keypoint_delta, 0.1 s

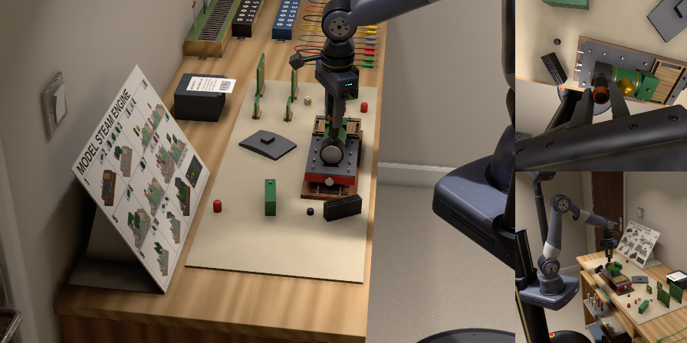R 160 881 1590, 0 100 0, -36 -1 93, 25. Base. Camera 1904, 0 54 84, 100 0 0

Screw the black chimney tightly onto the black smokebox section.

R500504500491500523508500478 B500500500
